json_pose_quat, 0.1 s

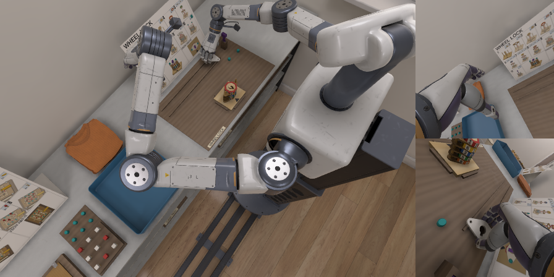R 625 -262 867, 9 2 -100, -21 98 0, 50, tips 15 12 124, 21 77 125, 4 78 125, -13 76 122, -27 78 109. L 586 144 1243, 0 0 -100, -100 0 0, 96, tips 15 12 123, 21 -106 124, 4 -106 125, -13 -107 122, -28 -104 102. Base. Camera 126 401 1880, 22 -25 -94, -81 -59 -3
{"right": {"position": [0.625, -0.262, 0.867], "rotation": [0.045, -0.105, 0.993, 0.007], "gripper": 0.050, "thumb": [0.015, 0.012, 0.124], "index": [0.021, 0.077, 0.125], "middle": [0.004, 0.078, 0.125], "ring": [-0.013, 0.076, 0.122], "little": [-0.027, 0.078, 0.109]}, "left": {"position": [0.586, 0.144, 1.243], "rotation": [0.000, -0.707, 0.707, 0.000], "gripper": 0.096, "thumb": [0.015, 0.012, 0.123], "index": [0.021, -0.106, 0.124], "middle": [0.004, -0.106, 0.125], "ring": [-0.013, -0.107, 0.122], "little": [-0.028, -0.104, 0.102]}, "base": [0.000, 0.000, 0.000]}

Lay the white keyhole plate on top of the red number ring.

{"right": {"position": [0.618, -0.256, 0.904], "rotation": [0.045, -0.075, 0.996, 0.005], "gripper": 0.033, "thumb": [0.015, 0.025, 0.123], "index": [0.021, 0.071, 0.124], "middle": [0.004, 0.073, 0.125], "ring": [-0.013, 0.071, 0.122], "little": [-0.027, 0.074, 0.109]}, "left": {"position": [0.586, 0.145, 1.242]}}
